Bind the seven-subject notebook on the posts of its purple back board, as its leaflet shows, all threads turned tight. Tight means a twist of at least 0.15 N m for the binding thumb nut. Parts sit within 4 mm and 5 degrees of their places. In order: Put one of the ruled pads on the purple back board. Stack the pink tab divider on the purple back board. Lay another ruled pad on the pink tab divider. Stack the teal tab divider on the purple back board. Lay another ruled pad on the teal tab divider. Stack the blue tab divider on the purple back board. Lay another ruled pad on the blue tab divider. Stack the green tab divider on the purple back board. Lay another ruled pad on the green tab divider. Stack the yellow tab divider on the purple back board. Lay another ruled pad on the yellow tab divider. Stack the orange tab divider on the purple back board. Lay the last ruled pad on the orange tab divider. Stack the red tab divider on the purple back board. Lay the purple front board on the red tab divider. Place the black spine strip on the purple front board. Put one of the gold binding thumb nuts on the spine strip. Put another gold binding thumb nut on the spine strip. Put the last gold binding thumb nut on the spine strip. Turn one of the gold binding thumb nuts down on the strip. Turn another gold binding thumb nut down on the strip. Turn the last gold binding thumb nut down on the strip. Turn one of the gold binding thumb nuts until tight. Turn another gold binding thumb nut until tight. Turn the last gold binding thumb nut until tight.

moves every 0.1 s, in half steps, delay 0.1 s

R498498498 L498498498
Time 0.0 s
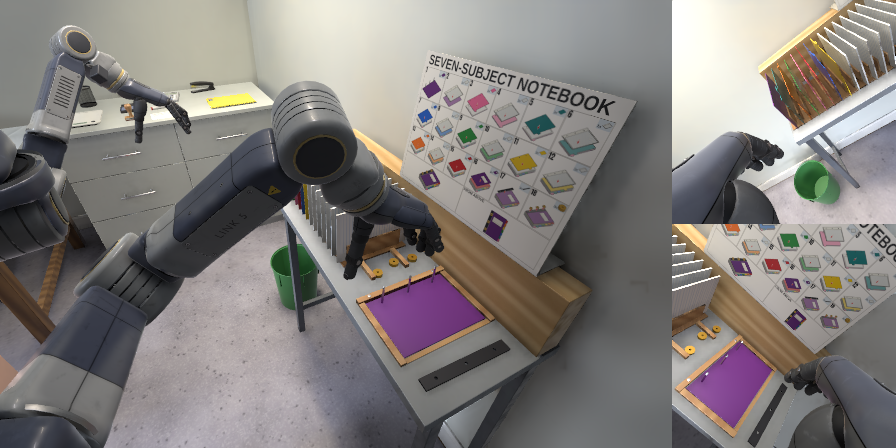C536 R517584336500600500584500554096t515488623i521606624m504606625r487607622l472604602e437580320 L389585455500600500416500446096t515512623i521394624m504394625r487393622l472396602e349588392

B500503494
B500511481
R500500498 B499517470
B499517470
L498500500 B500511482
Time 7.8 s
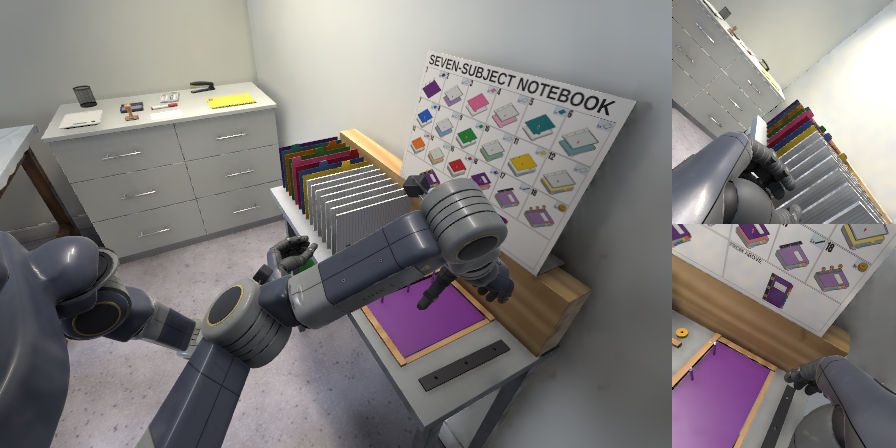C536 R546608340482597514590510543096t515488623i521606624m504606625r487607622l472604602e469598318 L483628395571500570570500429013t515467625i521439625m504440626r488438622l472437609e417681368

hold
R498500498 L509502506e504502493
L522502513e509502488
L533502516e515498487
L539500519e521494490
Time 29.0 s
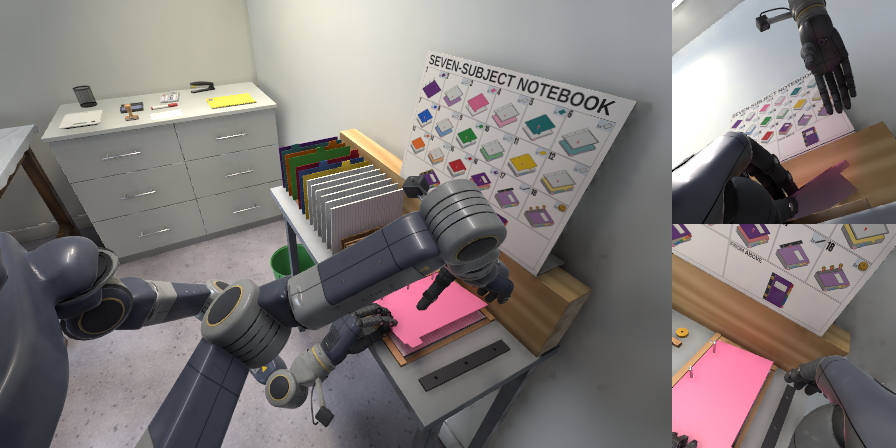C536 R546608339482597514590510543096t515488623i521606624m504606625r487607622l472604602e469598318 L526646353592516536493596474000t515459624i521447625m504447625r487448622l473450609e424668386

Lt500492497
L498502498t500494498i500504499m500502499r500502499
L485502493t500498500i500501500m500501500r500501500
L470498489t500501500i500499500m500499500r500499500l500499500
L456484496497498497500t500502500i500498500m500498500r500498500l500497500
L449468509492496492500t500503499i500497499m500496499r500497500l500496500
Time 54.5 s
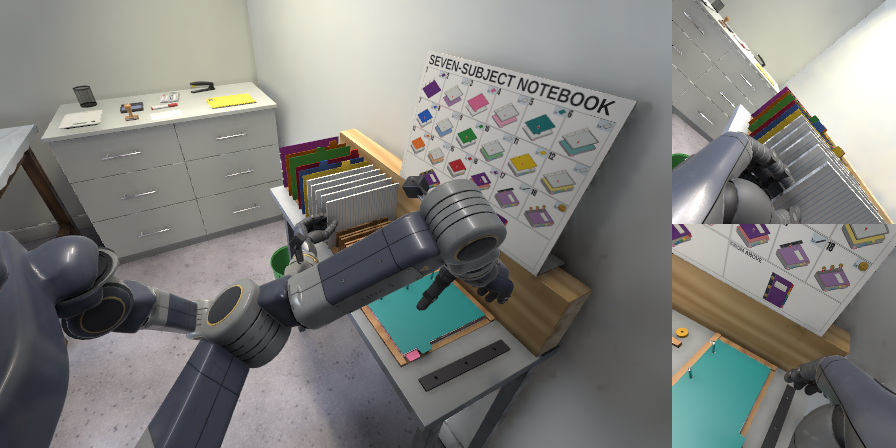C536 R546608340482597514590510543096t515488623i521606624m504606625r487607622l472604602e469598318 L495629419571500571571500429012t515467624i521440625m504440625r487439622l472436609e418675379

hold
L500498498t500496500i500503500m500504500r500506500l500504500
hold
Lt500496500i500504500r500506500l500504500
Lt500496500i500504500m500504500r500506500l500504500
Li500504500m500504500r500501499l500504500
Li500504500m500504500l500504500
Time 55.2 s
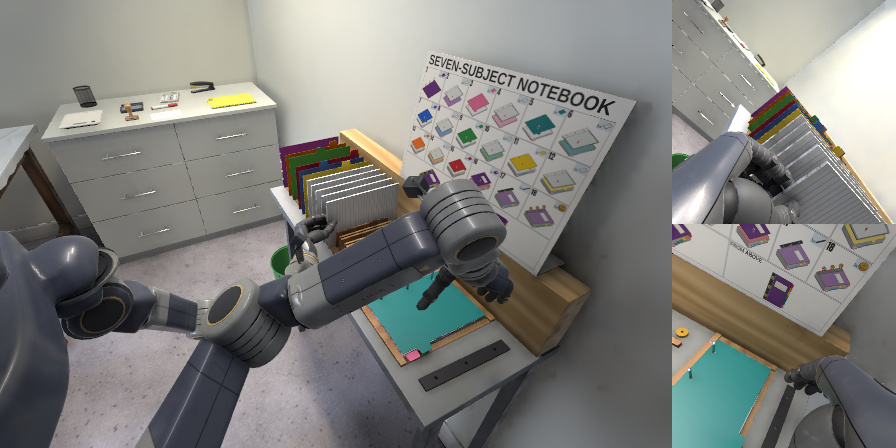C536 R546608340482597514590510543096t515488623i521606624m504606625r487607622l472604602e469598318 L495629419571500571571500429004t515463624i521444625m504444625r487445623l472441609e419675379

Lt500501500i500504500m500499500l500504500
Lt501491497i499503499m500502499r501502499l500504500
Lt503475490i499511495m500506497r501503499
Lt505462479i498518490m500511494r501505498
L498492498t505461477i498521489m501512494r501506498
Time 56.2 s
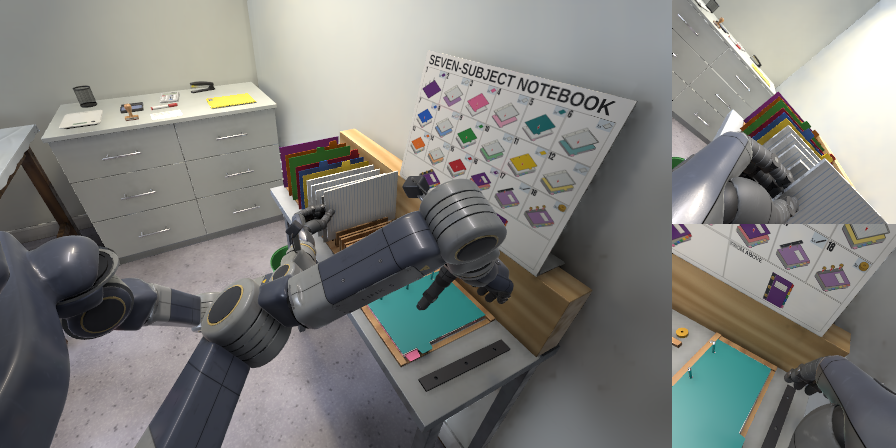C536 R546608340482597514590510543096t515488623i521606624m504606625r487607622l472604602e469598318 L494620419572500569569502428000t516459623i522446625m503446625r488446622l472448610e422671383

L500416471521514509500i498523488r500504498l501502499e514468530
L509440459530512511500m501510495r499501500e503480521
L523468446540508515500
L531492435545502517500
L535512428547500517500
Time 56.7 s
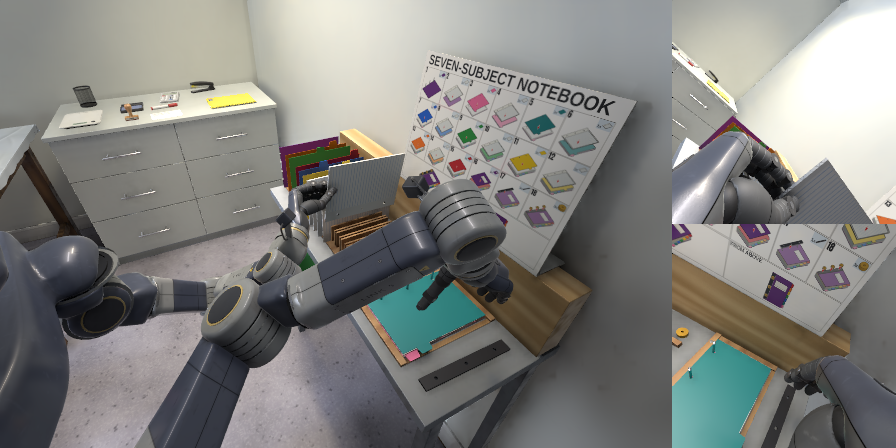C536 R546608340482597514590510543096t515488623i521606624m504606625r487607622l472604602e469598318 L497602410579494561560526424000t517459623i522446625m505448624r488449621l473450609e425665389

L536524424547500517500e487506501
L535534426549498517500e488502506
L535540428550498515500e491502504
L537542428549500517500e495500505
L535542428549498517500e501494506
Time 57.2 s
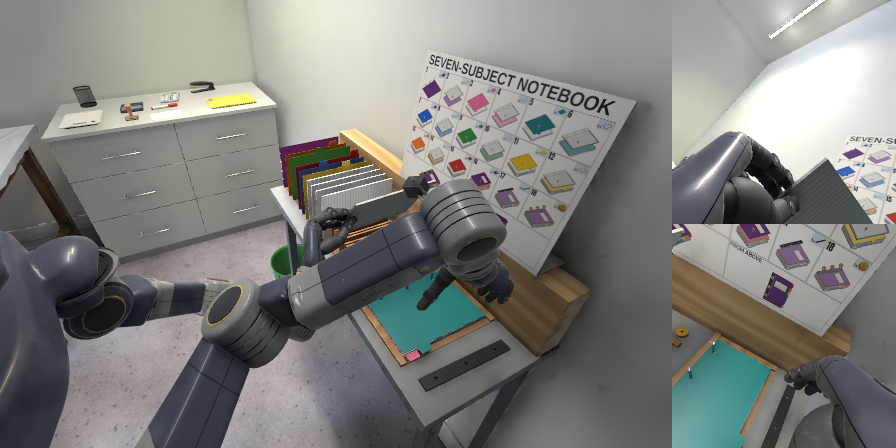C536 R546608340482597514590510543096t515488623i521606624m504606625r487607622l472604602e469598318 L508609390581481556552567447000t517459623i522446625m505448624r487449621l473450609e422666389

L535542428547498517500e507490506
L535542428547500517500
L535544428547498517500t503463478i497524487
L535544428547498517500
L532540431544500516500
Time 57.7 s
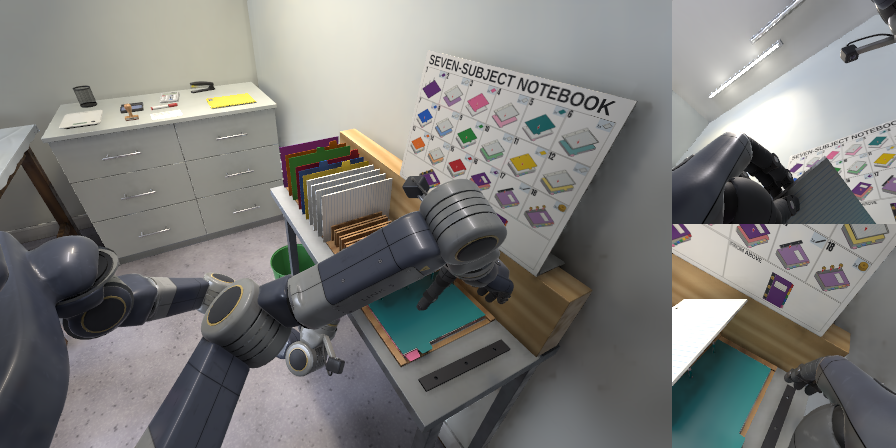C536 R546608340482597514590510543096t515488623i521606624m504606625r487607622l472604602e469598318 L519622367584472546537592490000t517459623i522445625m505448624r487449621l473450609e425663390

L528536439538500515500
L522530450528498511500
L516522465517500506500t502463478l502501499
L509512479510500502500
L502504490504500501500
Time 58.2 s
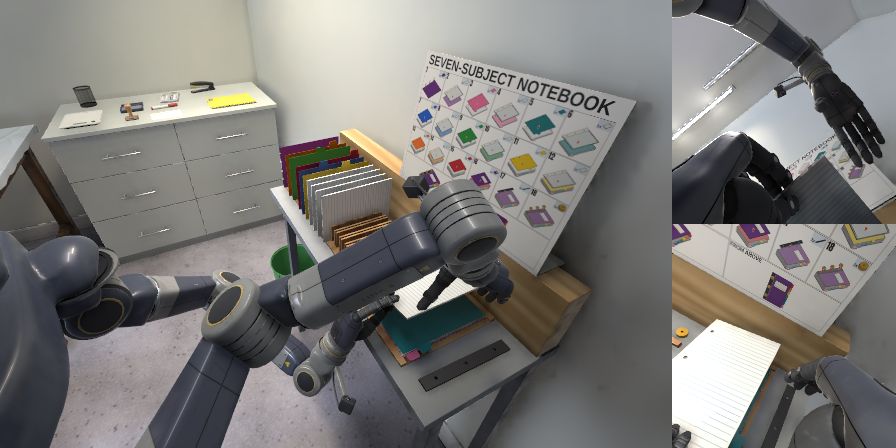C536 R546608340482597514590510543096t515488623i521606624m504606625r487607622l472604602e469598318 L526631354587470539527595515000t517459623i522445625m505448624r487449621l473450609e429662389

Lt501464479i497525487r500500501l501500500
hold
hold
L496504499502500500500r501503499l500501500
L497514497506498501500
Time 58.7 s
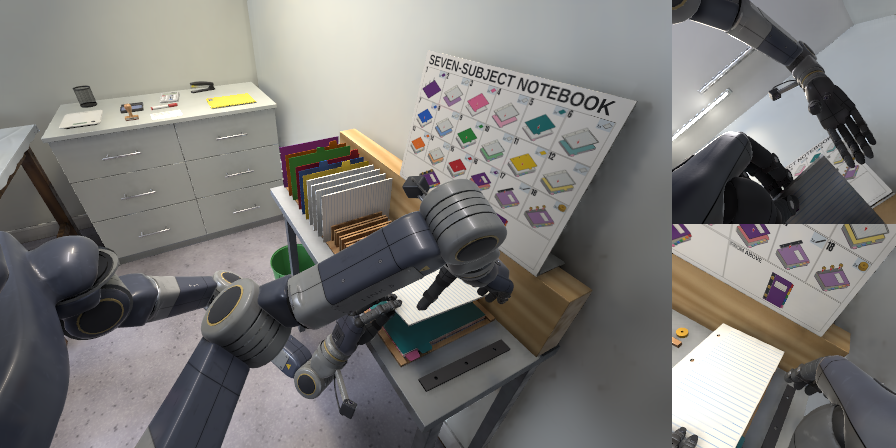C536 R546608340482597514590510543096t515488623i521606624m504606625r487607622l472604602e469598318 L527631353587470539526595516000t517459623i522445625m505447625r487448622l474449609e430662388

L497522495506498501500
L495524495505498503500
L497522497
L498516500500500502500
L498512498499500504500
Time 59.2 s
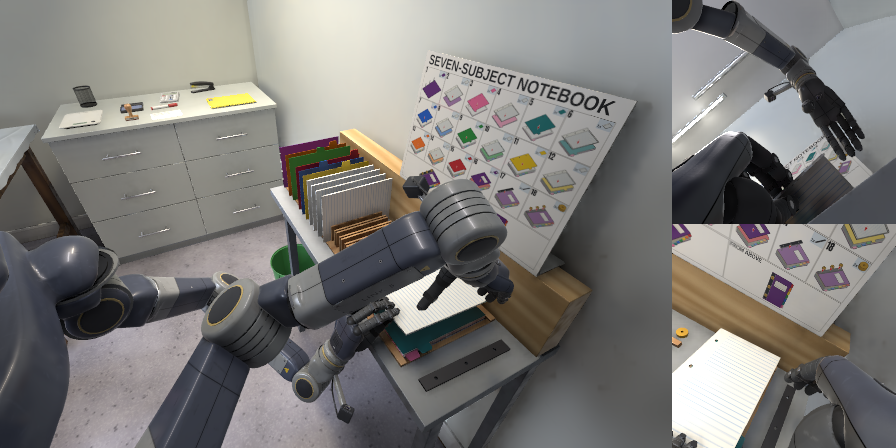C536 R546608340482597514590510543096t515488623i521606624m504606625r487607622l472604602e469598318 L526638353587471539523595520000t517459623i522445625m505447625r488449622l474450609e428664388

L498508498499500504500
hold
L500502500
hold
hold
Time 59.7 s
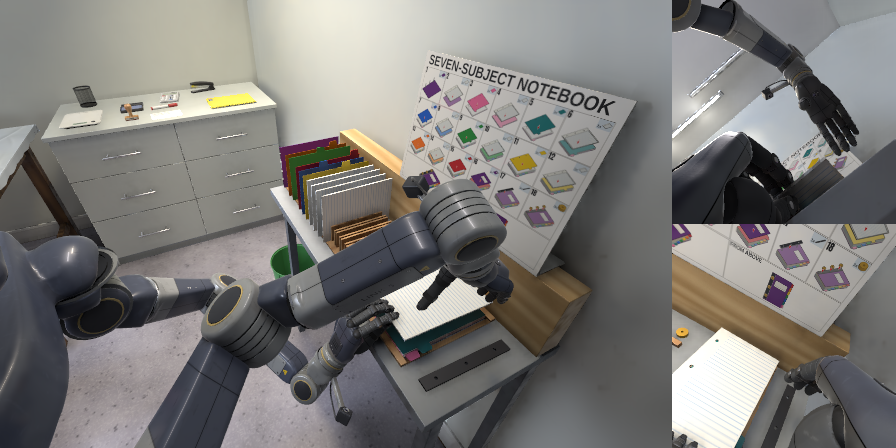C536 R546608340482597514590510543096t515488623i521606624m504606625r487607622l472604602e469598318 L526639353588473539521596520000t516459623i522446625m505447625r488447622l473449609e428664388

L498492500
L498484500
L500474500497500495500
L500468498497500493500
L502472490497502495500t501465479i497525486l501502499
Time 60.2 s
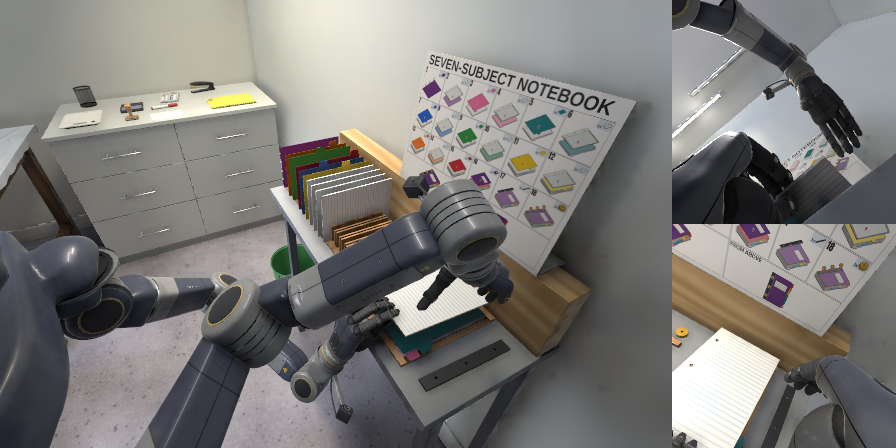C536 R546609340482597514590510543096t515488623i521606624m504606625r487607622l472604602e469598318 L526636353587472539523596518000t516459623i522445625m505447625r488448622l474449609e429663388

L504478482497502495500
L508484475
L510488474
L510492476
L506494483t500465480
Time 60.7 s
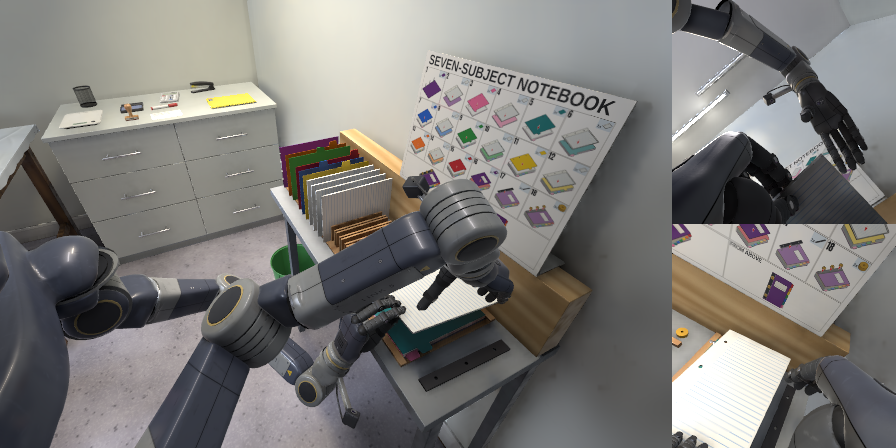C536 R546608340482597514590510543096t515488623i521606624m504606625r487607622l472604602e469598318 L528631349587470539525595517000t516458623i521445625m505447625r488449622l474450608e432662385

L502494490
hold
hold
hold
L495502505502498498500
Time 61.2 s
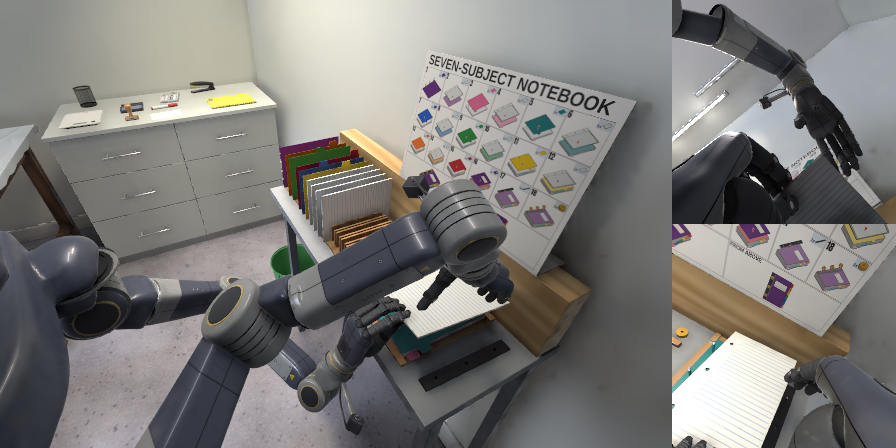C536 R546608340482597514590510543096t515488623i521606624m504606625r487607622l472604602e469598318 L529631346587470539525595517000t516458623i521445625m505447625r488449622l474450608e434662384

L491506512501496496500
L489510520500496492500e497500503
L486512524500494492500e497500505
L489510522500494492500i498527485l500501500
L491508514
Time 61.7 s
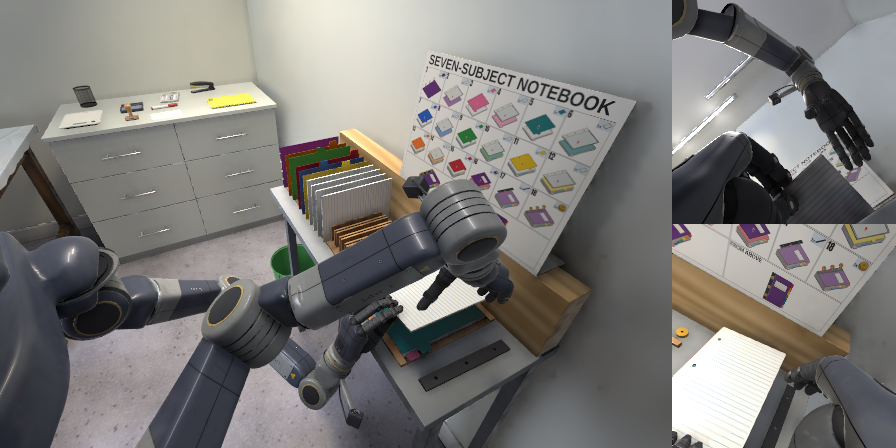C536 R546608340482597514590510543096t515488623i521606624m504606625r487607622l472604602e469598318 L527633352583465543529594518000t516458623i521445625m505447625r488449622l474450608e433663385

L494502507501498496500
hold
Lt500466481
hold
L498500498
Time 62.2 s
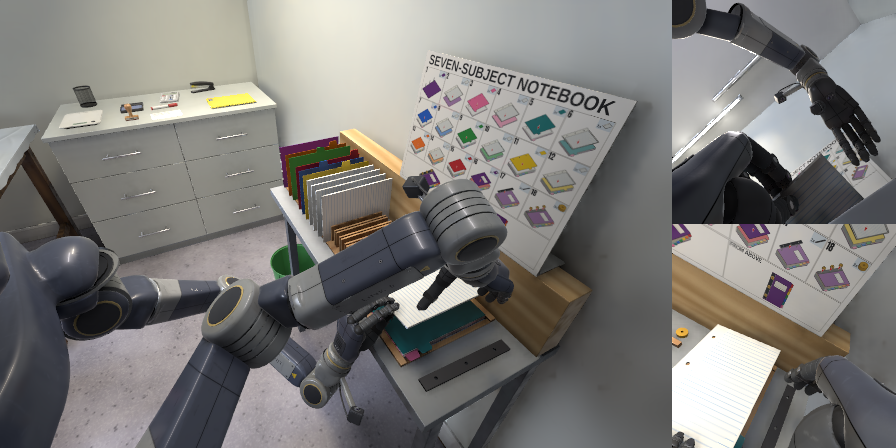C536 R546608339482597514590510543096t515488623i521606624m504606625r487607622l472604602e469598318 L526634353583464544531593519000t516459623i521445625m505447625r488449622l473450609e433663385

L498506498502500502500
L498512498
L500516500500500502500
L500516498499500504500
L498512498499500504500
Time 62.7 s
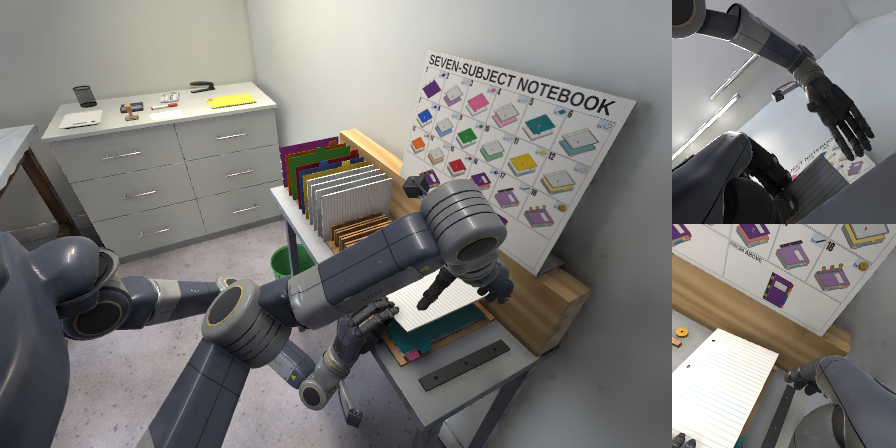C536 R546608340482597514590510543096t515488623i521606624m504606625r487607622l472604602e469598318 L526637353583466544529594518000t516459623i521445625m505447625r488449622l473450609e432664385

L498508500499500504500
hold
L498500500
hold
Lt499466481r500502499
L498498498500500500500
L498500498495500503500
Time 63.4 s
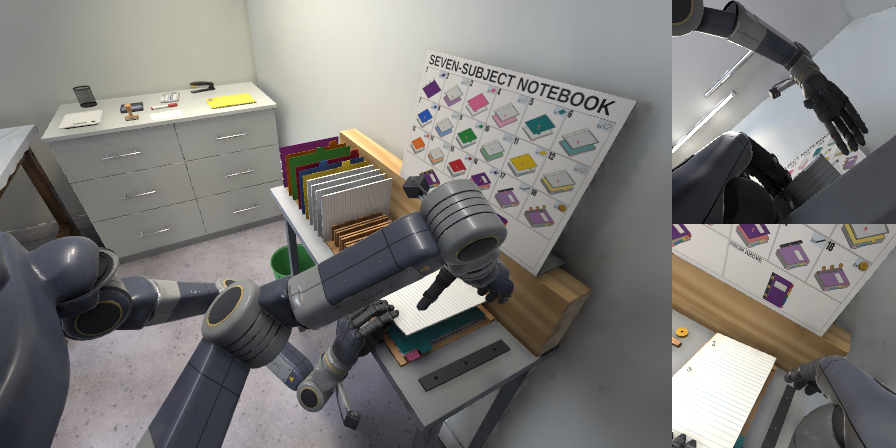C536 R546608339482597514590510543096t515488623i521606624m504606625r487607622l472604602e469598318 L526639353584469544526595518000t516459623i521445625m505447625r488449622l473450609e431665385

L498504500490502506500
L496506499488502509500
L496508499485502513500
L496508499485502511500
L496506499490502508500
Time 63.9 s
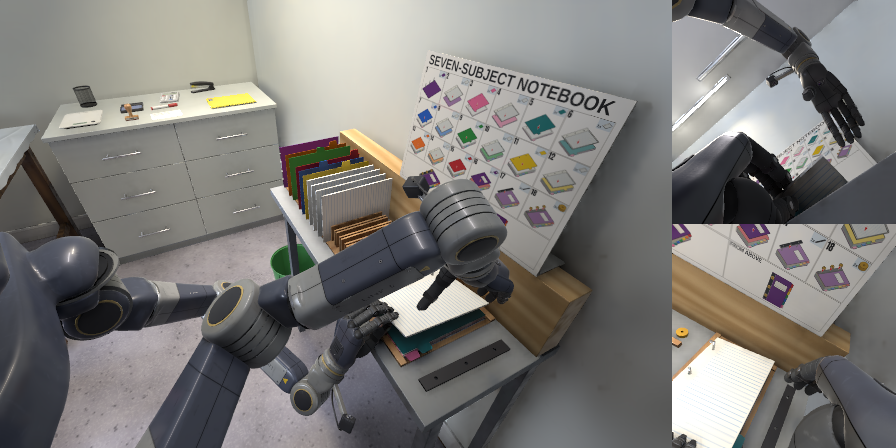C536 R546608339482597514590510543096t515488623i521606624m504606625r487607622l472604602e469598318 L526641353587480545519598508000t516459623i521445625m505447625r487448622l473450609e429667384

hold
L498502500498500502500
hold
hold
L498502500496500501500t498468483i498523488m500510495
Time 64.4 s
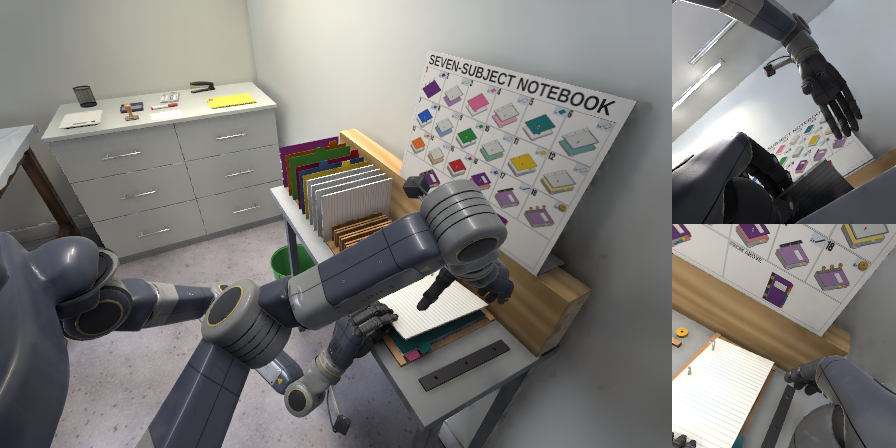C536 R546608339482597514590510543096t515488623i521606624m504606625r487607622l472604602e469598318 L526642353588486545515599502000t515459623i521446625m505447625r487448622l473450609e427668383

L498504500488502506500t496476488i499519490m500508496r500501500
L498506500481502512500t495481492i499516493m500506497
L498506500476504515500t496484493i499513494m501505497r500501500
L498506502474504517500t497485494i499511495m500504498
L498504502476504517500t498486495i498507497m500503499
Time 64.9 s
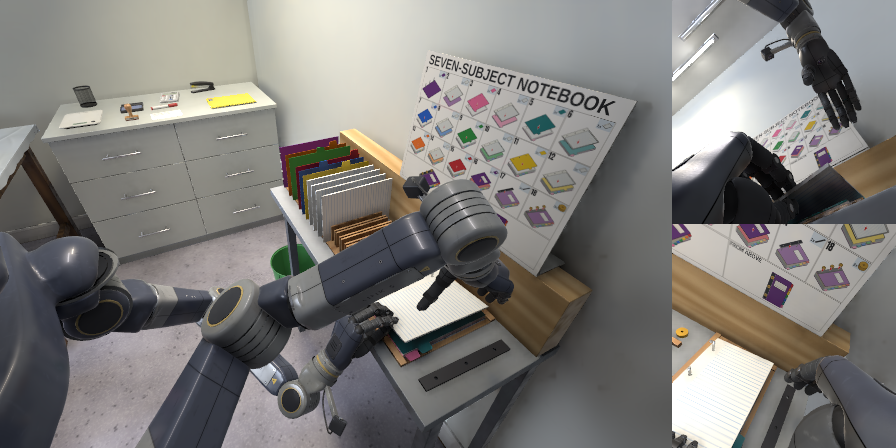C536 R546608339482597514590510543096t515488623i521606624m504606625r487607622l472604602e469598318 L526644353590502544505599486000t514462624i522448624m504447625r487447623l473450609e425671381

L498502500480504514500t498486495m500502499
L498502500486502509500t498487496i499505498r500501500
L498502500491502504500l501500500
Lt499488496r500502499l500501500
Li499504498r500503499l500501500
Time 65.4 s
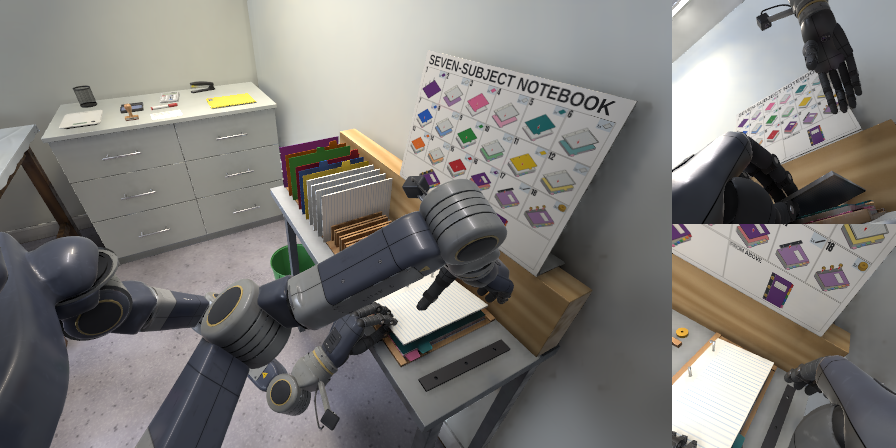C536 R546608339482597514590510543096t515488623i521606624m504606625r487607622l472604602e469598318 L526645353590517540495596472000t514462625i521448624m504447625r487446623l473449609e423672380

hold
L496502499t499491497i500503499m500502499r501502499
L483502494t500497499i500501500m500501500r500501500l500500499
L467498490498500500500t500501500i500499500m500499500r500499500l500499500
L452486501495498497500t500503500i500498500m500498500r500498500l500498500e472508506
L442474520492498492500t500503500i500497500m500497499r500497500l500496500e462506512
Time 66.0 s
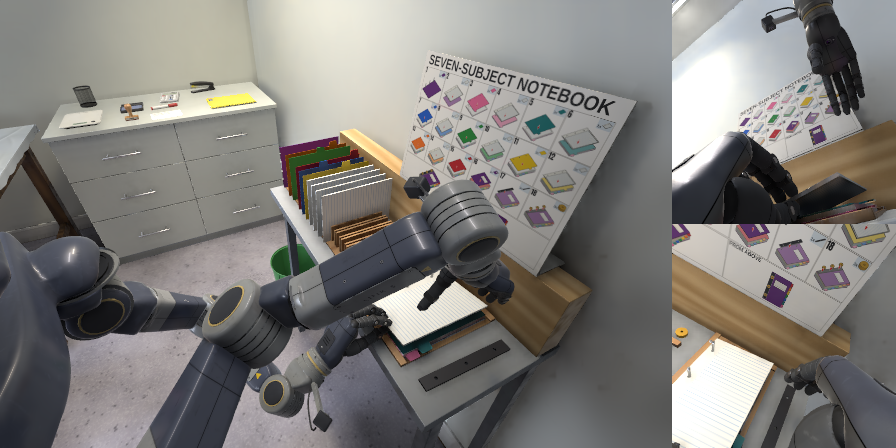C536 R546609340482597514590510543096t515488623i521606624m504606625r487607622l472604602e469598318 L522645352590517540495595471002t514464625i521447624m504445625r486445624l473449609e421674380

L440470548486496489500t500503500m500496500r500495499l499494500e447508517
L440476573479494485500t500501500i500497501r501496499l500492500e436508518
L444482592472492479500r501498498l499493500e432504517
L448486603468490476500i500498500l500496500e433502515
L449488607467490476500t501499500e436500512
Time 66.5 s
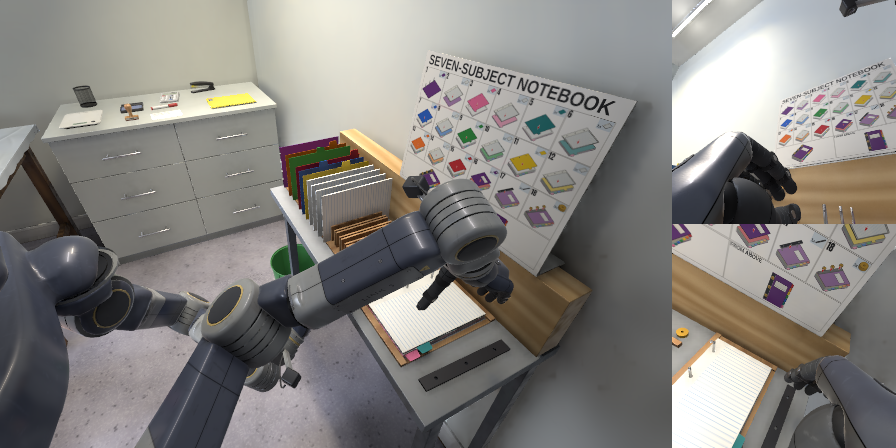C536 R546608340482597514590510543096t515488623i521606624m504606625r487607622l472604602e469598318 L505638371590512543511587453009t514466625i521443625m504441625r487440622l473440609e405676384

L448488609467490476500i500499500
L448488609467490476500
L446488609467490476500r500501500
L446488609468490476500
L448488609468490476500e460496497
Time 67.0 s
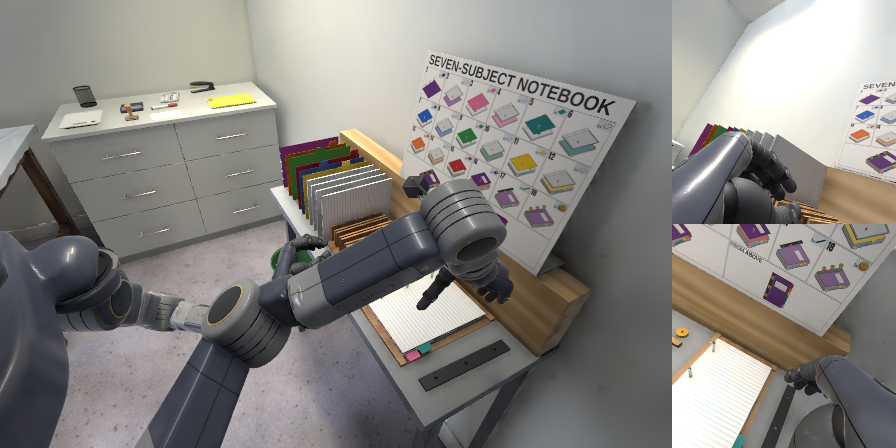C536 R546608340482597514590510543096t515488623i521606624m504606625r487607622l472604602e469598318 L489635405588504548536560429008t515465625i521442625m504441625r487441621l473439609e385675385

L449486607467490476500e468496497
L447486607467490476500e474498496
L447488607466490478500e480496498
L449488607466490478500e487492505
L452488604468490478500e495488513
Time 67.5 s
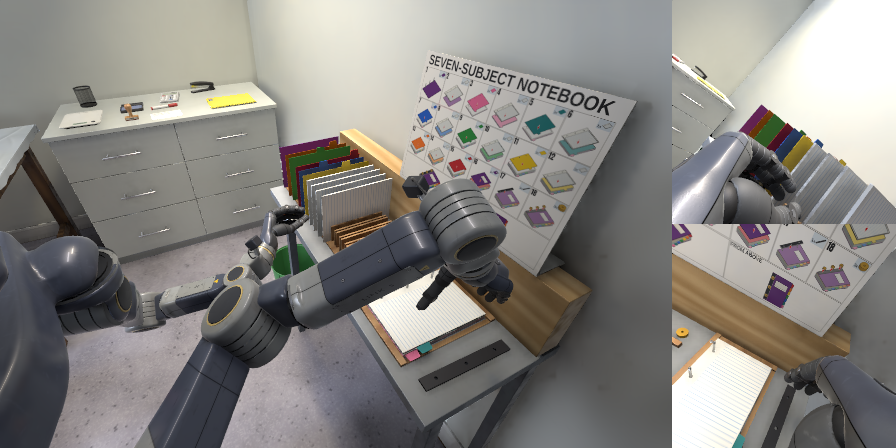C536 R546608340482597514590510543096t515488623i521606624m504606625r487607622l472604602e469598318 L474631436584501555553524419008t515465625i521442625m504441625r487441621l473439609e377674385

L460490595472490479500e499484520
L476490577477492484500e506482526
L491492557484494490500e512482527
L510496539491496494500e519484527
L521496523497498497500
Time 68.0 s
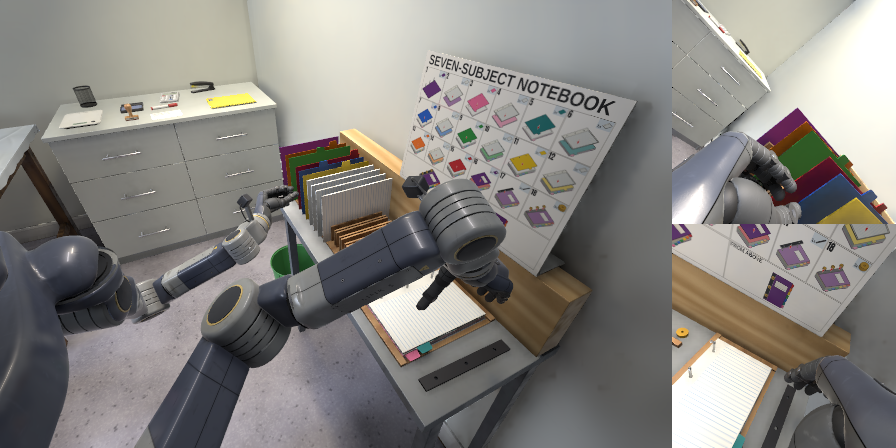C536 R546608340482597514590510543096t515488623i521606624m504606625r487607622l472604602e469598318 L468629455580500560560501420008t515465625i521442625m504441625r487441621l473439609e377670390

L526498514
L523498509
L518498504
L510498502
L504498499
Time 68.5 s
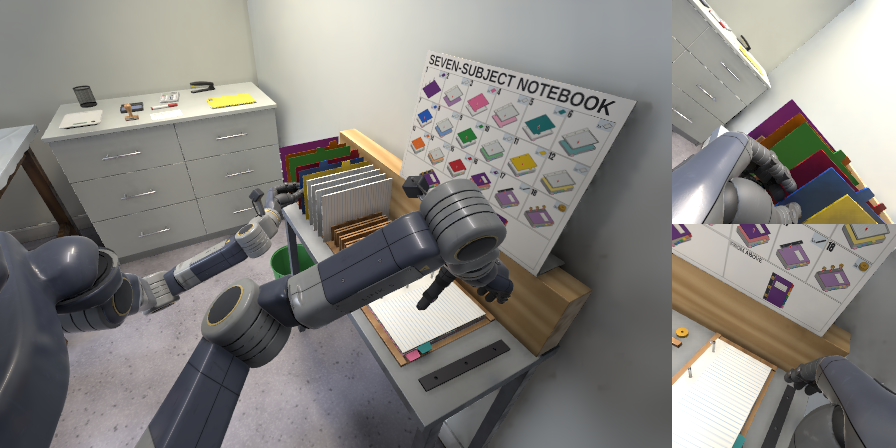C536 R546608340482597514590510543096t515488623i521606624m504606625r487607622l472604602e469598318 L474629459580500560560500420008t515465625i521442625m504441625r487441621l473439609e383667394

hold
hold
hold
hold
hold
